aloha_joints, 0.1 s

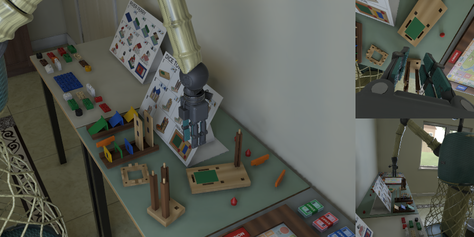R joints 131 20 -33 115 43 -18 114, 522 -591 241, 0 -1 -100, -20 -98 1, 34. Torso joints 830. Base. Camera -306 -1383 1140, 56 59 -58, 72 -70 -2
[2.279, 0.344, -0.569, 2.004, 0.756, -0.322, 1.996, 0.31, 0.830, 0.000, 0.000, 0.000]

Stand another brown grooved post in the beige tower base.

[2.335, 0.437, -0.564, 2.099, 0.703, -0.209, 1.850, 0.31, 0.830, 0.000, 0.000, 0.000]
